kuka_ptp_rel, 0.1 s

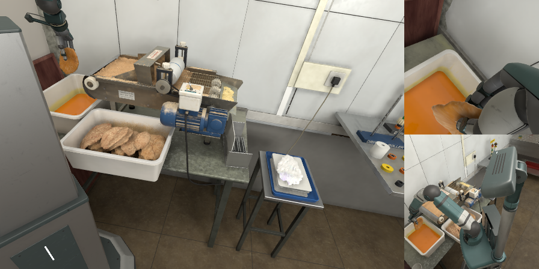R joints 39 39 101 16 4, 510 -348 1066, -14 17 -98, 72 -66 -22, 4, tips 16 39 123, 21 57 125, 4 58 125. Torso joints 815. Base. Camera -611 -46 1465, 51 -61 -60, -70 -71 12

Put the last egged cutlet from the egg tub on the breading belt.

PTP_REL {A1 1.34, A2 -2.03, A3 -0.69, A4 2.65, A5 3.48}
GRIP(0.0)
